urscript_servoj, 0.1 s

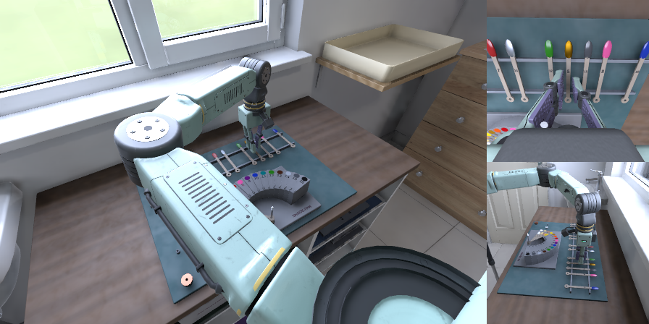R joints -16 97 94 85 82 87 115, 743 -258 50, 0 0 -100, -6 -100 0, 14. Torso joints 610. Base. Camera 273 91 546, 60 -38 -70, -57 -82 -3
servoj([-0.2759, 1.6985, 1.6396, 1.4802, 1.4361, 1.5156, 2.0091])
rq_move(224)
set_torso([0.610])
set_base([0.000, 0.000, 0.0000])

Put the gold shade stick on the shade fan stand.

servoj([-0.2755, 1.6930, 1.6441, 1.4804, 1.4410, 1.5106, 2.0175])
